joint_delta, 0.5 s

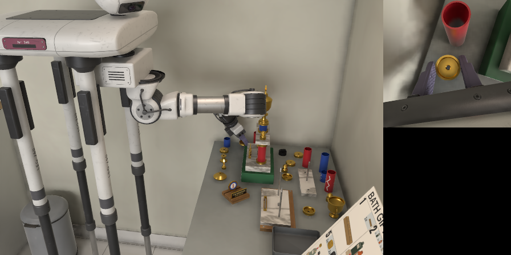R joints -8 90 -114 112 -133 72 104, 550 442 41, 46 27 -85, 51 -86 0, 41. Torso joints 666. Base. Camera 625 -1096 856, -19 88 -44, 98 20 -3

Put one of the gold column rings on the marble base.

R549610615573639541451494 T501 B500500500
